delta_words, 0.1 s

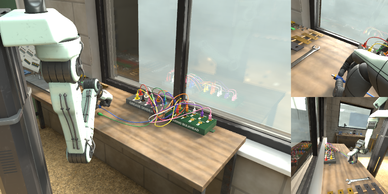R -273 718 1344, -27 94 21, 63 0 78, 1, tips 22 40 128, 24 68 131, 8 53 78, -14 51 70. Base. Camera 742, 0 44 90, 100 0 0

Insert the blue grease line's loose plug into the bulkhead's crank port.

R right 4 up 10 near 2 tipnear 1 ccw 2 tipright 2 close 1t501504499i500497498m500500500r500499501 B500500500
